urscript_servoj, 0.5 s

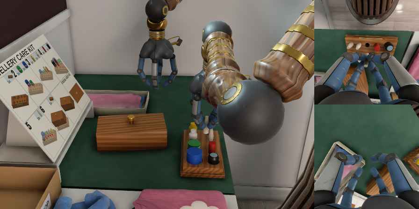R joints 64 75 -115 113 65 -74 -28, 556 -301 134, 0 0 -100, 9 100 0, 43, tips 0 -31 179, 30 0 179, 0 31 179, -31 0 179. L joints 41 51 -115 127 43 -92 47, 387 -6 125, 4 -8 -100, -70 71 -8, 12, tips 0 15 178, 16 0 178, 0 -16 178, -16 0 178. Torso joints 503. Base. Camera 491 952 652, 5 -90 -44, -100 -5 -1
servoj([1.1089, 1.3050, -2.0051, 1.9770, 1.1380, -1.2977, -0.4903]) # right
rq_move(199) # right
set_thumb([0.000, -0.031, 0.179]) # right
set_index([0.030, 0.000, 0.179]) # right
set_middle([0.000, 0.031, 0.179]) # right
set_ring([-0.031, 0.000, 0.179]) # right
servoj([0.7144, 0.8899, -2.0025, 2.2203, 0.7474, -1.6106, 0.8145]) # left
rq_move(239) # left
set_thumb([0.000, 0.015, 0.178]) # left
set_index([0.016, 0.000, 0.178]) # left
set_middle([0.000, -0.016, 0.178]) # left
set_ring([-0.016, 0.000, 0.178]) # left
set_torso([0.503])
set_base([0.000, 0.000, 0.0000])

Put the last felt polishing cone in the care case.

set_middle([0.000, 0.032, 0.179]) # right
servoj([0.7300, 0.8567, -2.0906, 2.1759, 0.6777, -1.5539, 0.8207]) # left
rq_move(255) # left
set_thumb([0.000, 0.005, 0.172]) # left
set_index([0.000, -0.001, 0.168]) # left
set_middle([0.000, -0.001, 0.169]) # left
set_ring([-0.001, 0.000, 0.169]) # left
set_base([0.000, 0.000, 0.0004])
